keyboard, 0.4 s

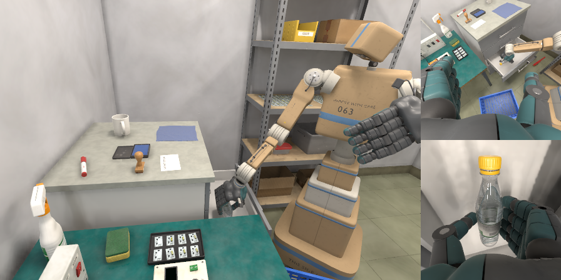R 119 820 941, -28 94 18, -95 -26 -15, 52, tips 0 -43 180, 43 34 183, 14 34 183, -14 34 183, -43 34 183. L 462 256 621, -75 59 30, 47 14 87, 156, tips 0 97 180, 43 -93 183, 14 -93 183, -14 -93 183, -43 -93 183. Camera 1362, 2 42 91, 100 -4 0

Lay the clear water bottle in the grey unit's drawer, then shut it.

R> f6 x15
